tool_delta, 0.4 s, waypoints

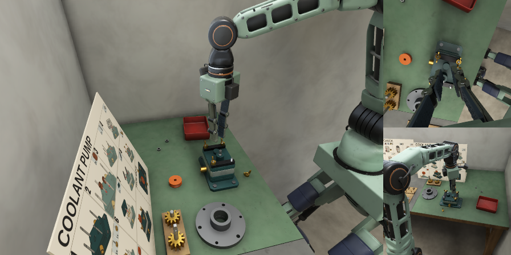R 71 380 559, 1 100 0, 73 0 68, 21. Base. Camera 522, -1 54 84, 100 2 0

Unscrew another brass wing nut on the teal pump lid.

R534485519500500560500 B500500500
